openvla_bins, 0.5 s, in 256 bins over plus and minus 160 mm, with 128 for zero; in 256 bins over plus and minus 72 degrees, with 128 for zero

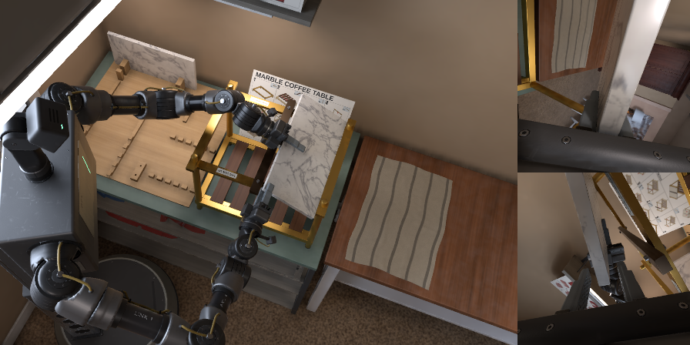R 24 54 1597, 34 -81 48, -44 31 84, 40. L 135 -76 1701, 83 50 25, 44 -31 -84, 16. Base. Camera 1849, 5 -49 -87

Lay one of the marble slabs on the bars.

128 128 128 128 128 128 0 128 129 130 129 126 129 0 128 128 128
